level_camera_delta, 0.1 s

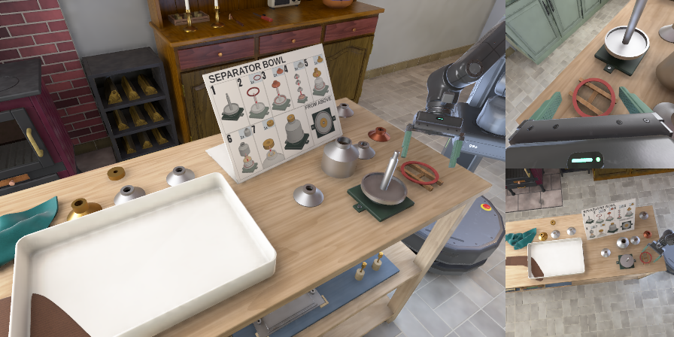R 480 514 655, -26 71 -65, -93 0 37, 110. Base. Camera 574, 0 64 77, 100 0 0

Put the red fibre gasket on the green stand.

R497507499
